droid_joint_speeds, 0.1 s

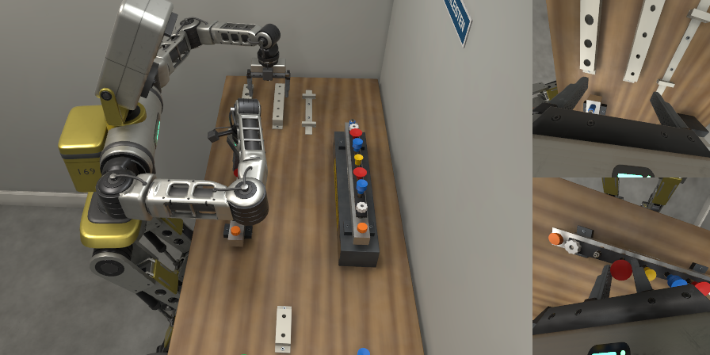R joints 94 16 -85 108 -76 98 70, 318 -11 129, -15 -7 -99, -40 92 0, 34. L joints 88 70 -78 102 -88 101 -65, 422 360 132, 0 0 -100, 99 -12 0, 110. Torso joints 383. Base. Camera 354 -1013 1113, 3 70 -71, 100 -5 -2

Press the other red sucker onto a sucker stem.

[-0.11, 0.01, -0.10, 0.03, -0.13, -0.09, -0.01, 0.78, 0.00, 0.00, 0.00, 0.00, 0.00, 0.00, 0.00, 0.00, 0.000, 0.000, 0.000, 0.00]
